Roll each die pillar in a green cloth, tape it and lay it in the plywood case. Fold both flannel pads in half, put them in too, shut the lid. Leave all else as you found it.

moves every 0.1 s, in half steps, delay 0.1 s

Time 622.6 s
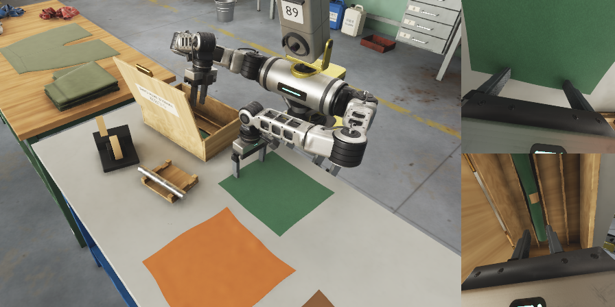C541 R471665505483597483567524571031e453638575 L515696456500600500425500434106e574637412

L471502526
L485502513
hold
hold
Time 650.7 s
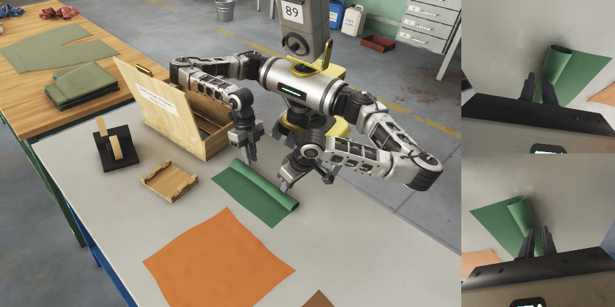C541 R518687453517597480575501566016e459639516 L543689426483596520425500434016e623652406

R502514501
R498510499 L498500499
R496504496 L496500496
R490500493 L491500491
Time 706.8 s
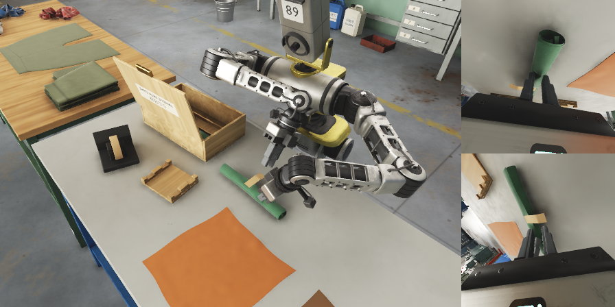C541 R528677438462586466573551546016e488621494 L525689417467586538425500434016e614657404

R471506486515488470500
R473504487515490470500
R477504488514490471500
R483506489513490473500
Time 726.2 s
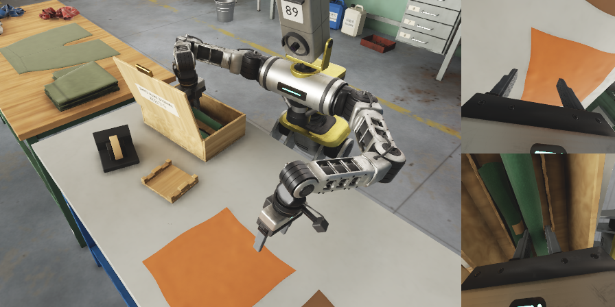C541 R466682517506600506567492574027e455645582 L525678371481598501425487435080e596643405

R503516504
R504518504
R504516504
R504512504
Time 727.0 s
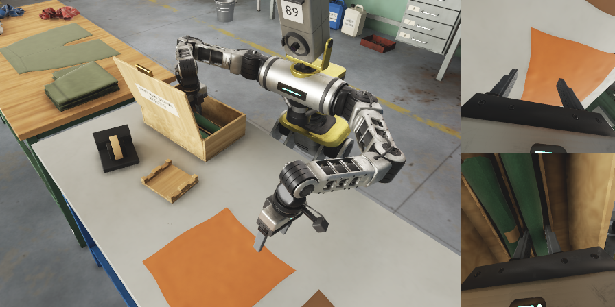C541 R467689518506600506567492574027e456647585 L525678371481598501425487435080e596643405

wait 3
R500496500
R500498500
R500500500
R502500501
R502502501
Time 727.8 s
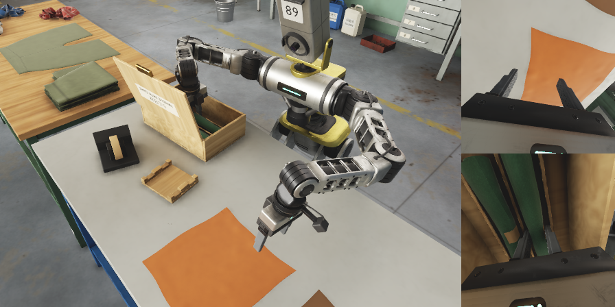C541 R467689518505600506567492574027e456647585 L525678371481598501425487435080e596643405

R500496500500500500500
hold
hold
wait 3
R500494500500500500508
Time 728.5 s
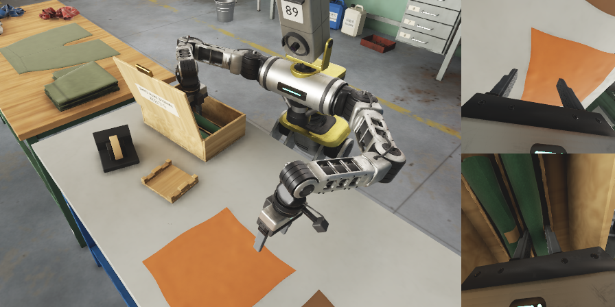C541 R467689518505600506567492574027e456647585 L525678371481598501425487435080e596643405

R500498500500500500510
hold
R500500500
hold
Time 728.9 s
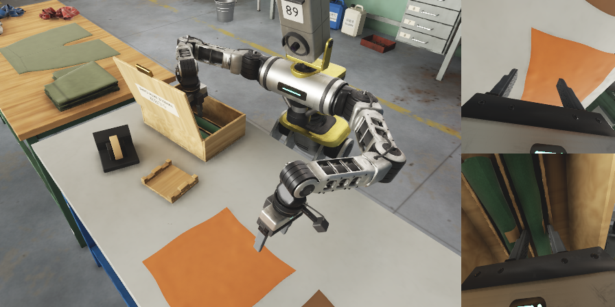C541 R467689518505600506567492574037e456647585 L525677371481598501425487435080e596643405

hold
R500500500500500500493
hold
hold
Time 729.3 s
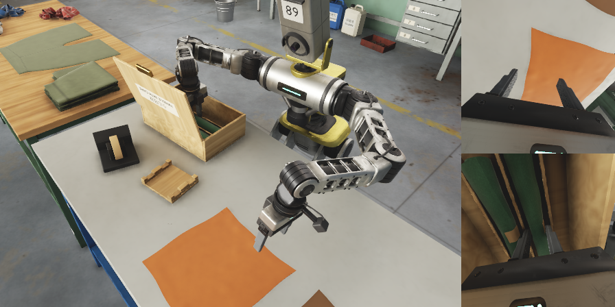C541 R467689518505600506567492574030e456647585 L525678371481598501425487435080e596643405

R500500500500500500504
hold
R500500500500500500504
R500498500
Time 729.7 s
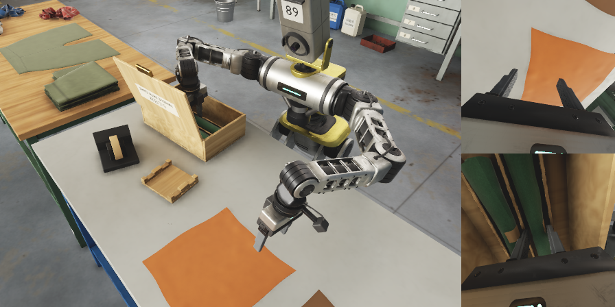C541 R467689518505600506567492574038e456647585 L525678371481598501425487435080e596643405

hold
hold
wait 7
R500496500
R500490500e500488500 Le503494499
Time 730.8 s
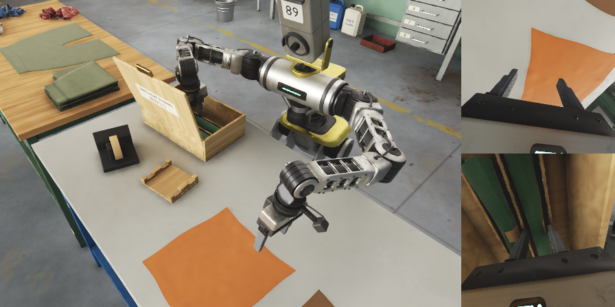C541 R467689518505600506567492574038e456647585 L525678371481598501425487435080e596643405

R500484500e500480500 L500502500
R502480501e500476500 Le505488498
R502476501e500476500 Le505488498
R500470500e500470500 Le504486500
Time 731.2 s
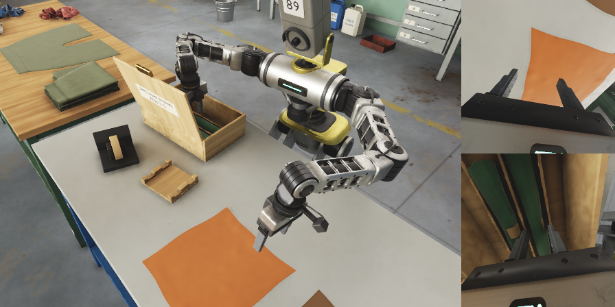C541 R467685518505600506567492574038e456644585 L525678371481598501425487435080e597641404

R500466500e500468500 Le505484498
R500462500e500462500 Le505480498
R500462500e500458500 Le507476499
R500460500e500458500 Le505476498
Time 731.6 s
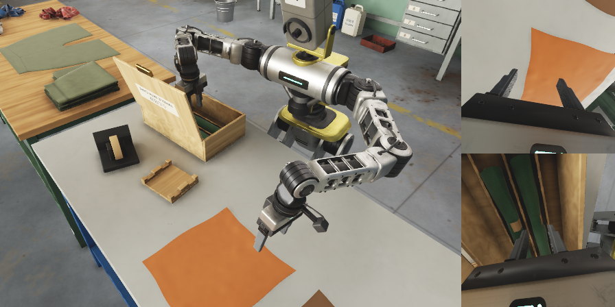C541 R467677518505600506567492574038e456637585 L525678371481598501425487435080e598638404

R500458500e500458500 Le504476500
R500456500e500456500 Le504474500
R500456500e500456500 Le504474500
R500458500e500456500 Le502476501
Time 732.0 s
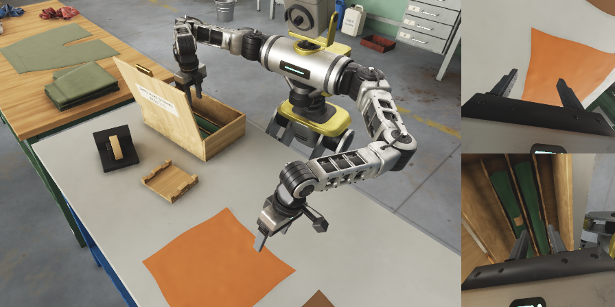C541 R467667518505600506567492574038e456627585 L525678371481598502425487435080e599632404

R500460500e500458500 Le502478501
R500462500e500460500 Le502476501
R500464500e500464500 Le502478501
R500468500e500468500 Le500480500
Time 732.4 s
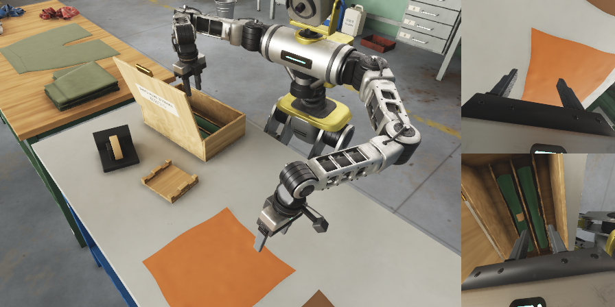C541 R467659518505600506567492574038e456618585 L525678371481598501425487435080e599627404

R500470500e500472500 L500500500e499484502
R500474500e500476500 L500498500e499486502
R500480500e500480500 Le502486501
R500486500e500486500 L500500500e500492500
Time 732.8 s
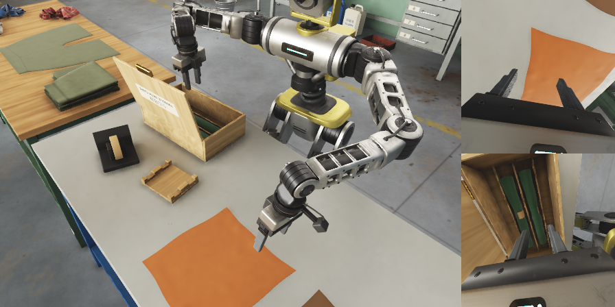C541 R467653518505600506567492574038e456612585 L525678371481598502425487435080e599623404

R500490500e500492500
hold
hold
R502500496 L500500500500500500497
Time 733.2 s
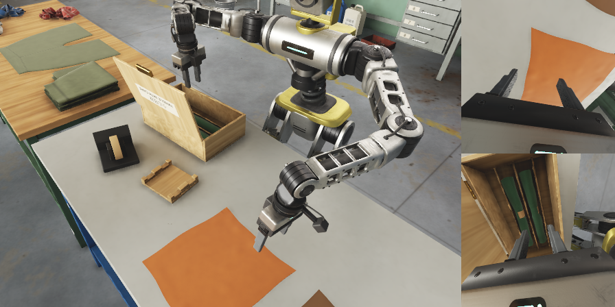C541 R467651518505600506567492574038e456610585 L525678371481598501425487435080e599622404

R512500484498502499500 L494502504501500498497
R525500468497502501500 L488506507499500497497
R539502448496504500500 L480510513500500496500
R552504432493504501500 L475514514501500494495
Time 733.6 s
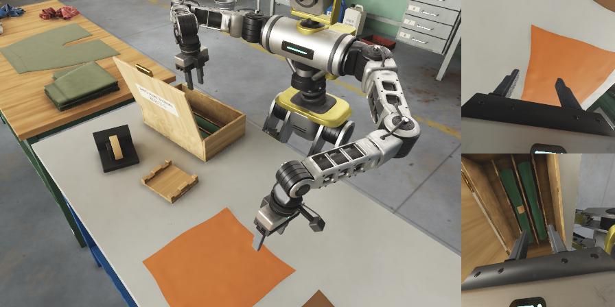C541 R471651513505600505568494573038e454609582 L523679372482598501425488435073e598622405

R555506425493504501500 L475516514501498494500
R553508424491506500500 L478518514499498493496
R552508423491506500500e488486416 L480516513499500493500
R549508424493504501500e494490408 L480516513501500494497
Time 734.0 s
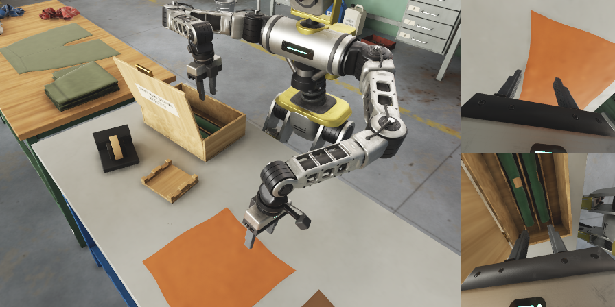C541 R482653497504600499571498571038e449608564 L518682375488599501425492434064e591623406

R545510422497504501500e499494403 L484516510501500494500
R544514419498504499500e506498402 L485516508499500493500
R543516418498504499500 L486516506498500495500
R538518418500504500500 L488518507500500496497
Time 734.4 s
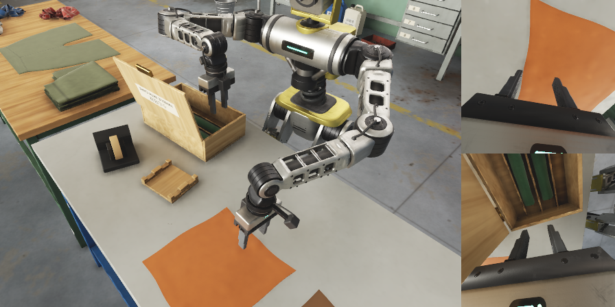C541 R491655482504600497573500569038e449606543 L515685377492600502425495434061e584624408

R534520418500506500500 L490516506500500496500
R531524419 L490516506500500496500
R526528421 L491516505498500495500
R523534422 L491518505498500495497
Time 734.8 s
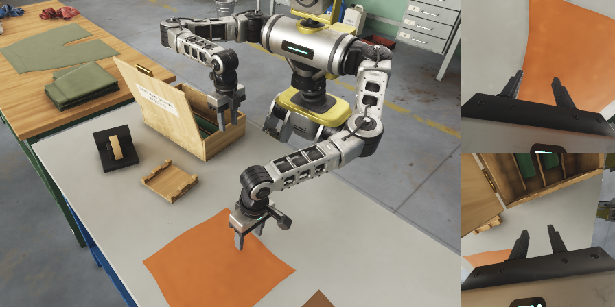C541 R499660462504600497575499566038e454608524 L513689379496600501425498434058e580625409

R517542421 L492518503
R513546424e534520445 L494516504499500497500
R508540439e531512455 L497514501500500496500
R503530457 L497510501499500497500
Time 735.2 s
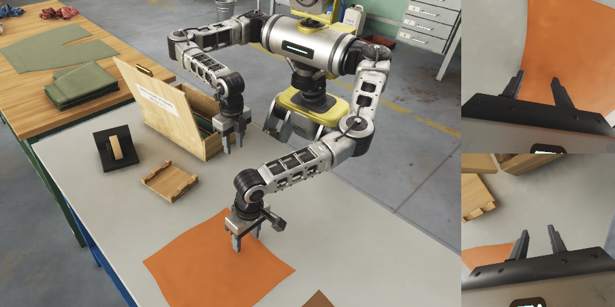C541 R503669446504600497575499566038e462612510 L511693380499600500425499434055e576627411

R500516478
hold
hold
hold
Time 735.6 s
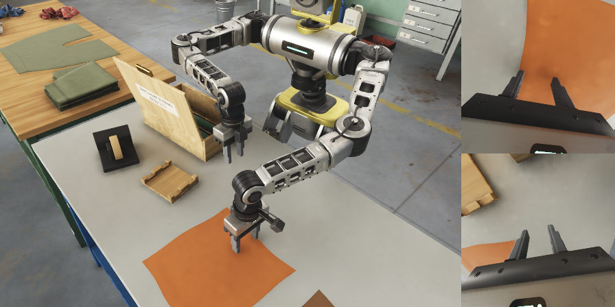C541 R503672442504600497575499566038e465614505 L511694380500600500425500434055e574627412

L497502496
L496504496
L493506496
L493506496
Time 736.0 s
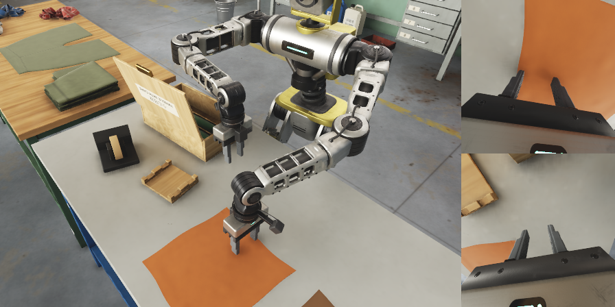C541 R503672442504600497575500566038e465614505 L510695379500600500425500434055e573628412

hold
hold
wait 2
L500502500
L500504500
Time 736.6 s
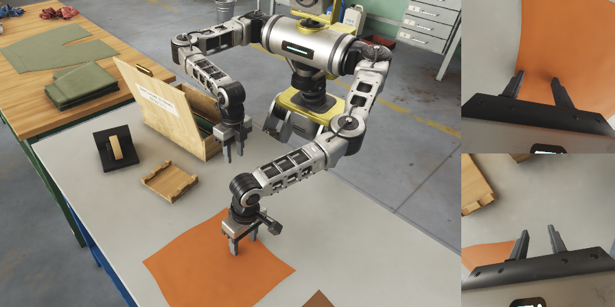C541 R503672442504600497575500566038e465614505 L510695378500600500425500434055e572628413

hold
L500502500
L500502500500500500497
L502502501500500500496
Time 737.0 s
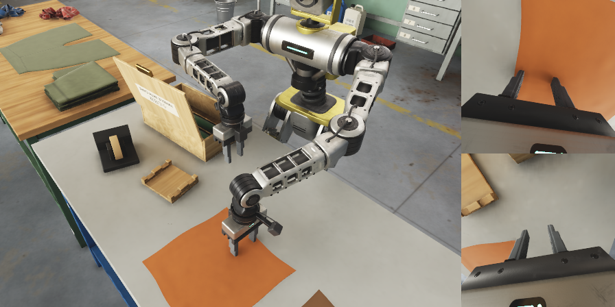C541 R503672442504600497575500566038e465614505 L510696378500600500425500434055e572628413

L505504507
L512504512500500500503
L517504520
L523504525
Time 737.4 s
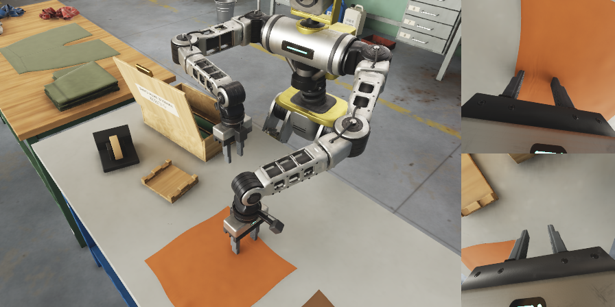C541 R503672442504600497575500566038e465614505 L511696380500600500425500434054e574628412

L529504532
L531504536
L531506536
L531506536
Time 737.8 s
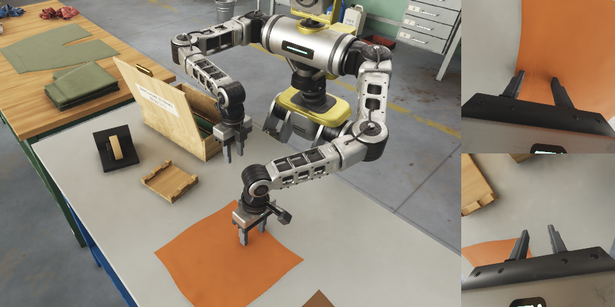C541 R503672442504600497575499566038e465614505 L516696386500600500425500434054e584628409

L531506537
L531506537
L531506536
L533506537
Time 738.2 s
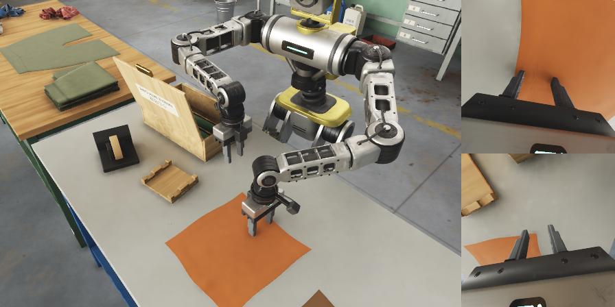C541 R503672442504600497575499566038e465614505 L522696394499600500425500434054e592628406

L533506537
L532506538
L531506537
L530506535
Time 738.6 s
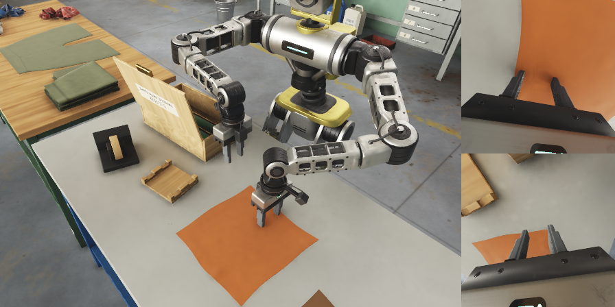C541 R503672442504600497575499566038e465614505 L529696403499600500425500434054e600628405

L526504529
L522504522
L516506517
L510506512
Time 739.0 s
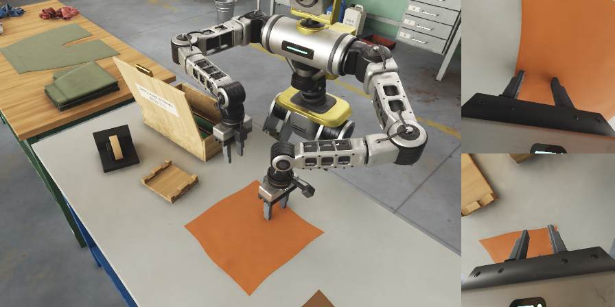C541 R503672442504600497575499566038e465614505 L534696408500600500425500434054e605628405

hold
hold
hold
R501504489 L502500501
R502508479500502500503 L502494501
